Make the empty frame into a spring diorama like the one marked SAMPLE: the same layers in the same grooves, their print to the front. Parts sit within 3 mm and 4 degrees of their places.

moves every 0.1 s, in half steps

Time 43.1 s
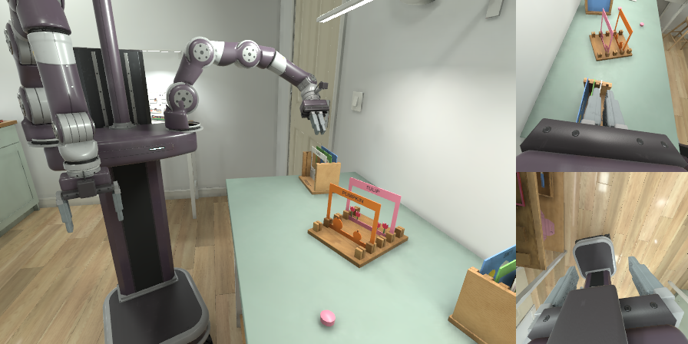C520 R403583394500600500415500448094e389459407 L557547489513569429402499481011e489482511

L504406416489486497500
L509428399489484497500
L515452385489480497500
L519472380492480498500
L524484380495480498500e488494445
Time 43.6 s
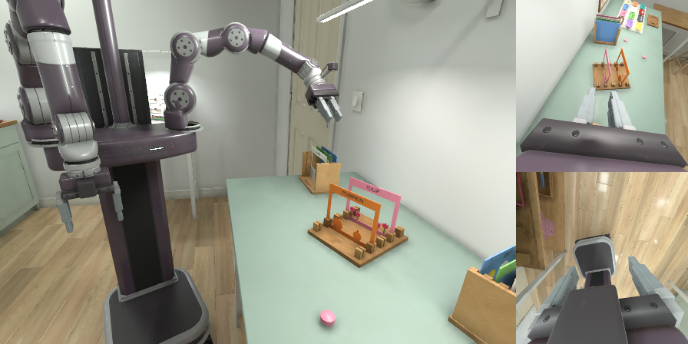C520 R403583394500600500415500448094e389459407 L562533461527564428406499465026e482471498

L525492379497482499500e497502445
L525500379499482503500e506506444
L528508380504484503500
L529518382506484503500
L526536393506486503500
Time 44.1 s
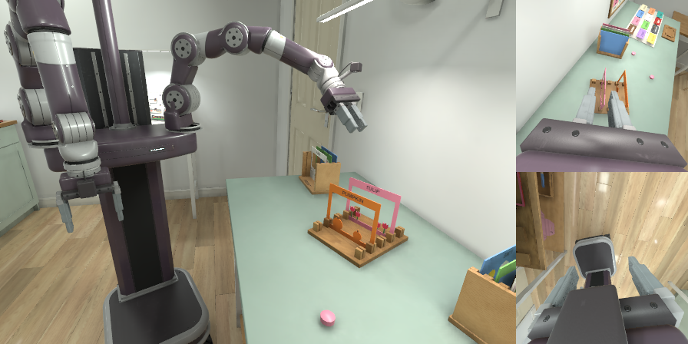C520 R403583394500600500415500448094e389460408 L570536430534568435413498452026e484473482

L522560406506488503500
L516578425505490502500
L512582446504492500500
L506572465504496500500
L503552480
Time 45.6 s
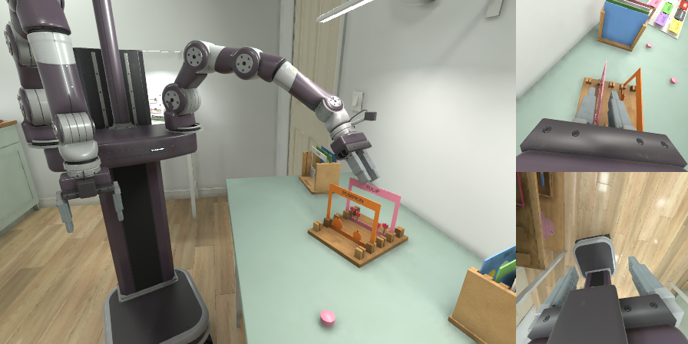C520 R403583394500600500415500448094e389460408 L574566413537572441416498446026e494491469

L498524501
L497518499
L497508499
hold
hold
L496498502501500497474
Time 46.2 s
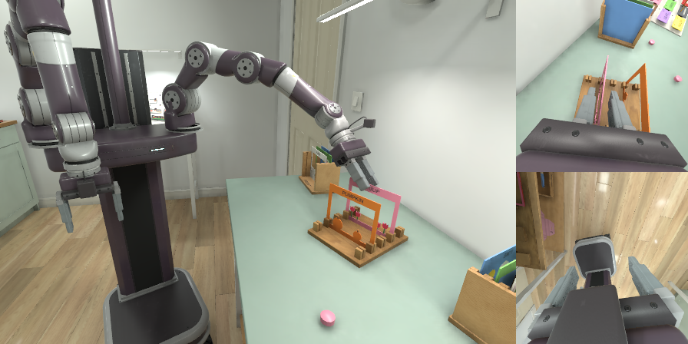C520 R403583394500600500415500448094e389460408 L574570413537572441416498446026e495494469

hold
L498496501500500500500
L498496501
hold
hold
hold
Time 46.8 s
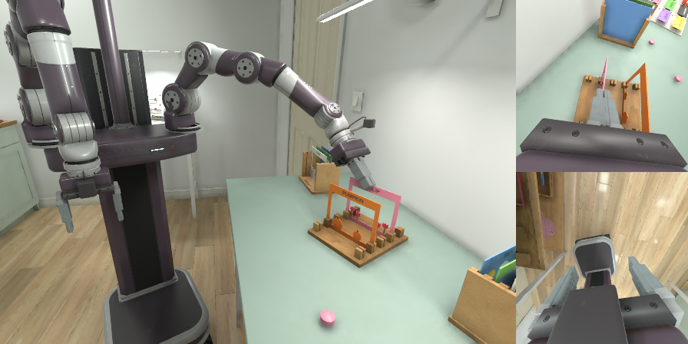C520 R403583394500600500415500448094e389460408 L573570413537572441416499446001e495494469

L498480501
L496460502
L494436506499500498500
L493416513498502496500
L487398530495504496500
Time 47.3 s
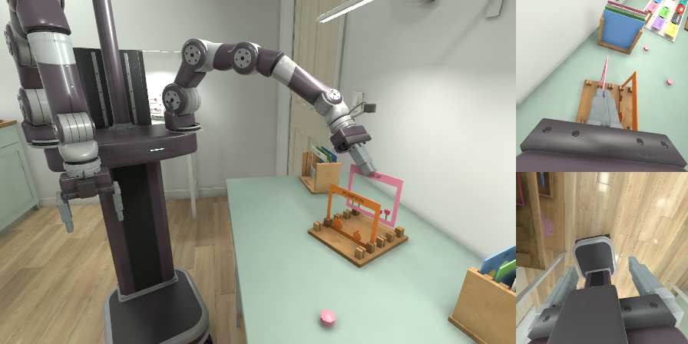C520 R403583394500600500415500448094e389460408 L573558414538571440416499446001e492486470

L481392549493504495500
Re502500499 L476400572490508494500e457452551
L469418590490512494500
L465438603490514494500
L463458611493516495500
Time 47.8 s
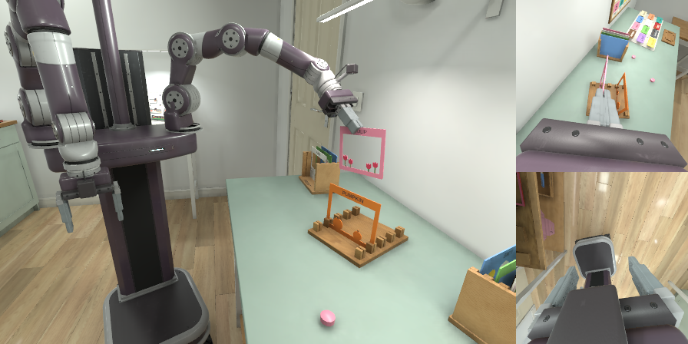C520 R403583394500600500415500448094e389460407 L567535434537563432412500452001e481473484

L460470615495518498500
L459478618498518501500
L461484621503520501500
L460490624506522503500
L463496625513522507500
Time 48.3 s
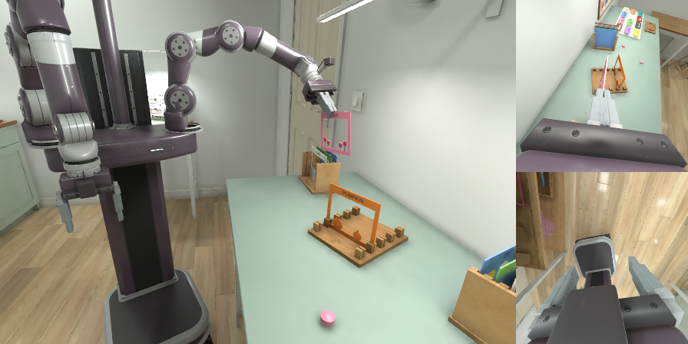C520 R403583394500600500415500448094e389460407 L558529465526562426406500467001e478470498

L468500625520522507500
L475510614523522508500
L479520596520520507500
L487528564515512506500
L492530536508506502500
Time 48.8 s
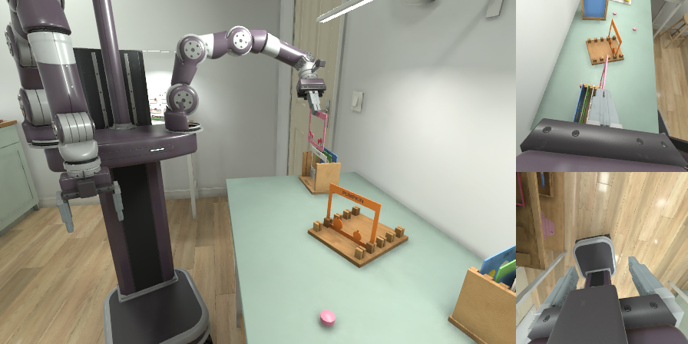C520 R403583394500600500415500448094e389460407 L552532492510574433401498483001e483472508

L495520516504504500500
hold
hold
hold
L500508500501500502500
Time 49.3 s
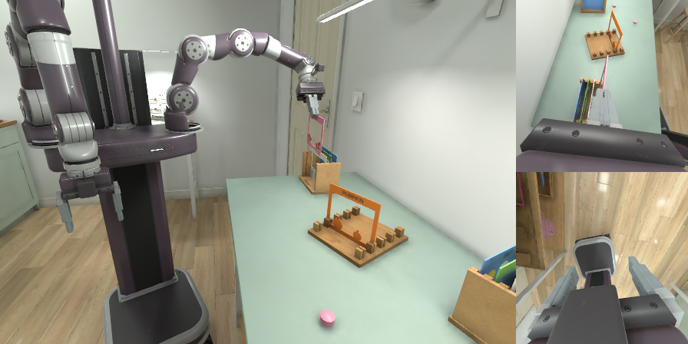C520 R403583394500600500415500448094e389460407 L552535494509575434401499485001e483473509

L500520500
L500526500
L497524499
L497520499
L497516499
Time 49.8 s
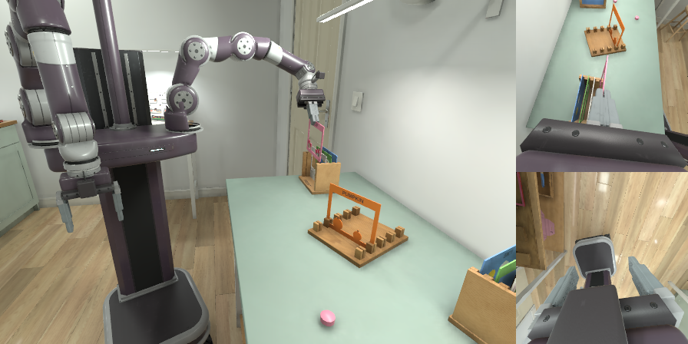C520 R403583394500600500415500448094e389460407 L552542494508575434401498485001e485476509

L498512496
L499508494
L500508496
L497512499
L497516506495500498500
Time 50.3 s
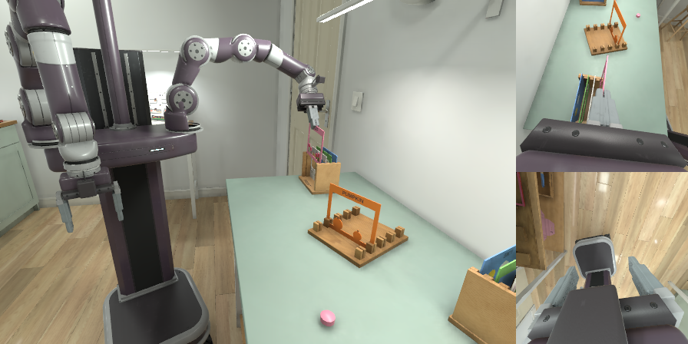C520 R403583394500600500415500448094e389460407 L552545493508575434401498485001e486477509

L497520511492500498500
L498514508493500499500
hold
hold
hold
hold
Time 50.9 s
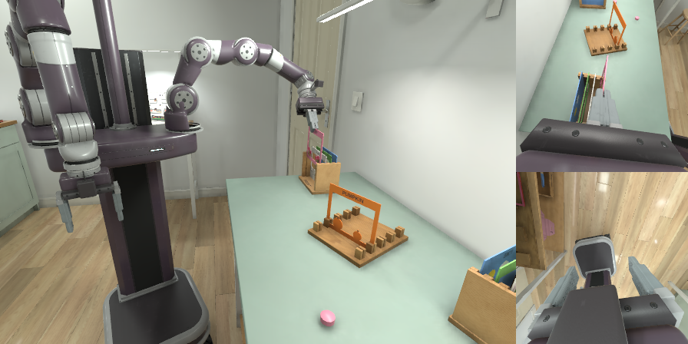C520 R403583394500600500415500448094e389460407 L552548494509572431401498485001e487480511

L496514502499500498500
L496532505496500497500
L496554505
L497568504
L498568501
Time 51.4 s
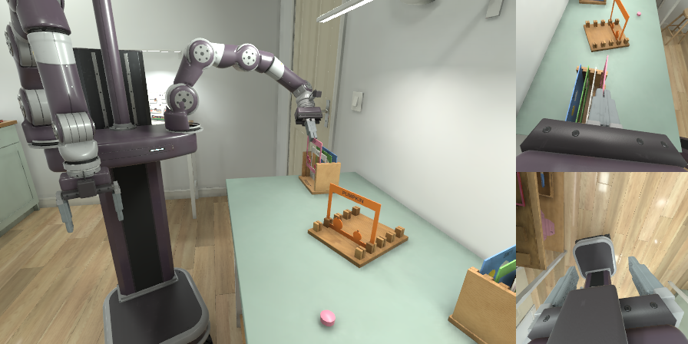C520 R403583394500600500415500448094e389460407 L552559495509571430401498485001e489486513

Re502500499 L497556499e509540504
L497540499
L497526499
L498512501
hold
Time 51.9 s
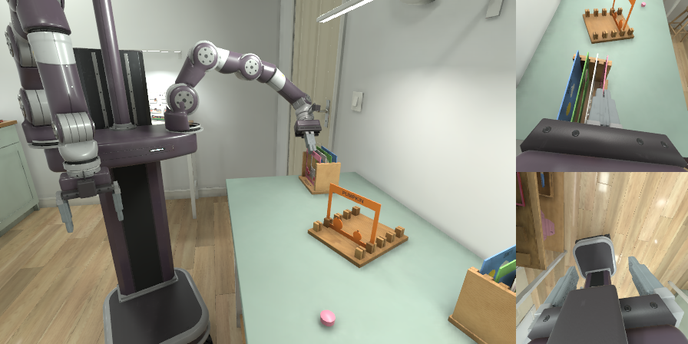C520 R403583394500600500415500448094e389459407 L552569495509571430401498485001e491492514

hold
hold
L498498501500500500510
hold
hold
hold
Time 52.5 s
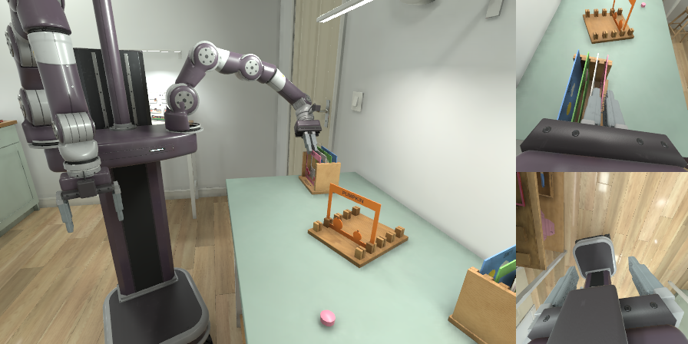C520 R403583394500600500415500448094e389460407 L552569495509571430401498485011e491493514

L497490499
L497476499
L497456499
L496436502
L494430522500500500540
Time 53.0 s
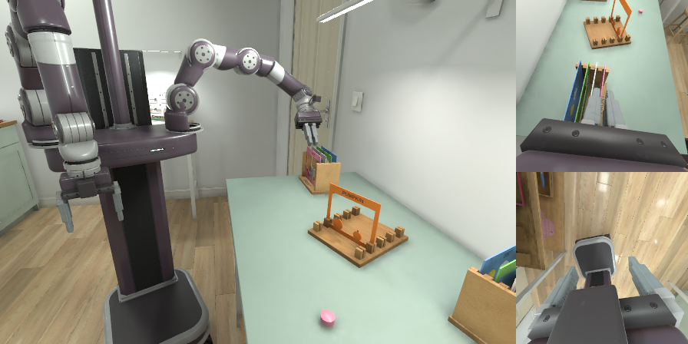C520 R403583394500600500415500448094e389460407 L552559496510571430401498485011e489488513

L487434552500500500540
L485446572500500500540
L486458574500500500540
L489470563500500500535
L490480544
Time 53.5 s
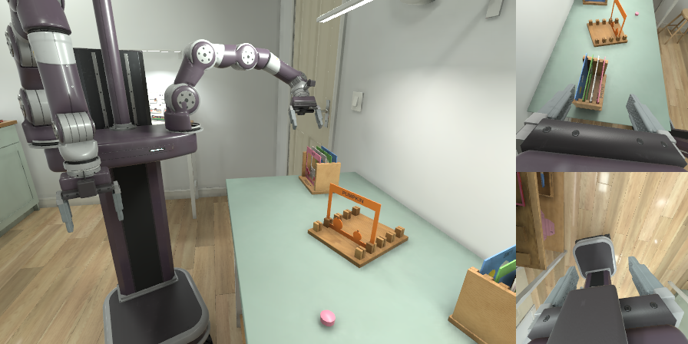C520 R403583394500600500415500448094e389460407 L549547512510571430401499484094e486483520

L494486526
L495494512
hold
hold
hold
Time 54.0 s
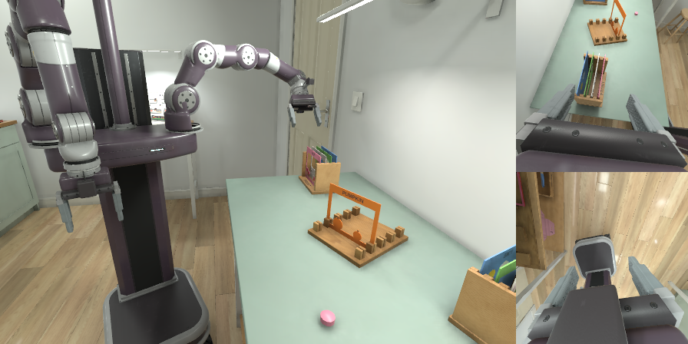C520 R403583394500600500415500448094e389460407 L549547515510571430401499485094e486484522

hold
hold
hold
hold
hold
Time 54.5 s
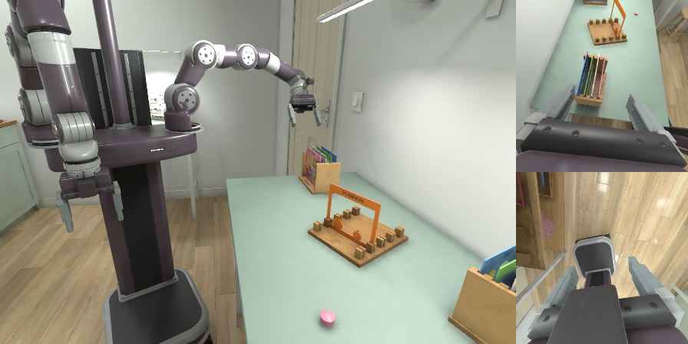C520 R403583394500600500415500448094e389460407 L549547515510571430401499485094e486484522

done
